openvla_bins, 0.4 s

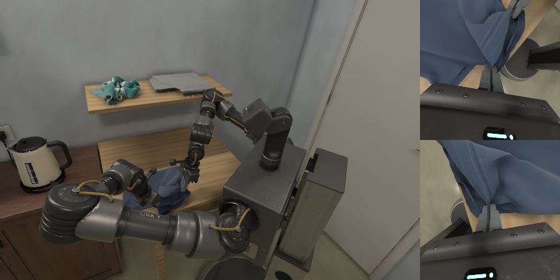R -124 222 1049, -32 86 40, -45 -51 73, 4. L -226 262 953, 19 56 81, 82 36 -45, 2. Base. Camera 1623, 7 -84 -54

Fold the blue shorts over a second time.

129 126 126 129 128 128 10 128 128 128 128 128 128 7 128 128 128
